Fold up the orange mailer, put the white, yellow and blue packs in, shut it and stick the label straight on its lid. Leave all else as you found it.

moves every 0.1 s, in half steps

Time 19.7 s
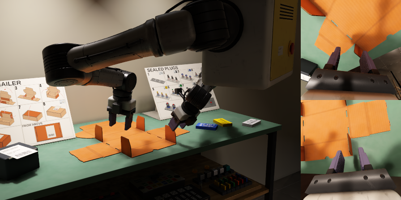C513 R523594548458574552579501562040e570549601 L469587531487598512590517459054e441521454

R492538513512502505486 L496496514502554512500
R487538519 L496496514502554512500e497476511
R487532519 L496496514502550512500
R490522514 L497496511501540510500
R494512508 L498498507500526506500
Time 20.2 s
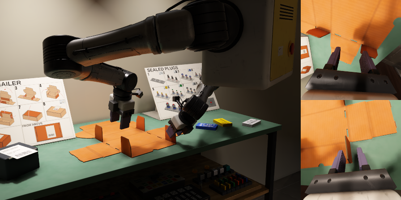C513 R520603553458572555579499561028e571551600 L468586534484597520562525426054e441516456

R499506503500500500467 L501500504499512504500
L501500502501504502500
R500500500
hold
hold
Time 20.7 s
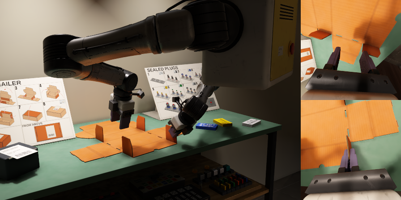C513 R520603553458572555579499561002e572551600 L468586535484597520559526424054e441515456

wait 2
R502500499
R506498494497500499500e498496501
R517498486495500497500e500498500
R528496476492500494500
R539496471491500490500
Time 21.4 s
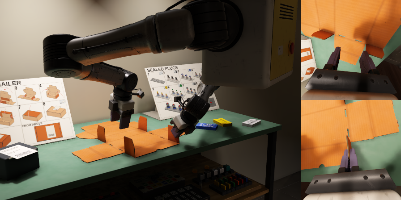C513 R522603551459574554579500561002e572551600 L468586535484597521559526424054e441515456

R534496474491500492500
R520496485489500493500
R504492501477500482500e511480520
R491486511464500472500e515458535
R485484519455500464500e522448541
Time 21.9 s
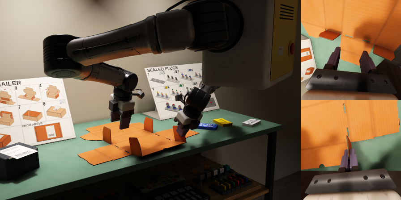C513 R527600548471587539579499561002e575549603 L468586534484597520559526424054e441515456

R484486522452500461500e523448539
R483490524450502462500e521454533
R481492525450502462500e514460525
R481496525450502462500
R480500523452502461500
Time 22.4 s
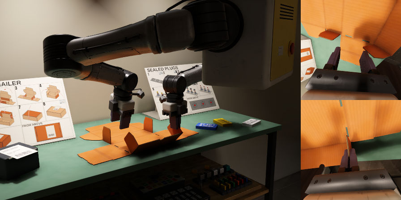C513 R523597554504600495579500562002e580537611 L468586535484597521559526424054e441515456

R482504523452502463500
R482506523452502463500
R484510522452500463500
R485512519455500464500 L500502500
R488510514463500470500 L499510498
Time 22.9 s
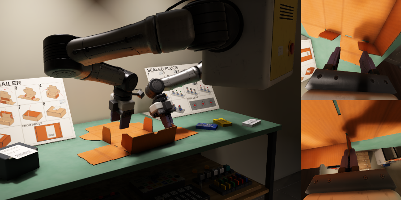C513 R518599560535582454579500561002e575539609 L468586535484597521559526424054e441515456

R492510509472500478500 L499520498
R495506504486500488500 L502528499
L502530499
L500524500
L498518501
